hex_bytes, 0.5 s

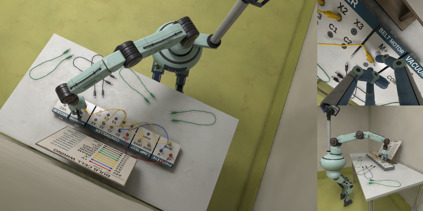R -263 1441 425, 16 99 1, -96 15 22, 34, tips 0 29 103, 20 12 147, -20 12 147. Base. Camera 1531, 11 95 30, 99 -11 0

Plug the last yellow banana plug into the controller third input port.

7FF7EF7705396C0AD2C2C800800800800800800800800800800800800
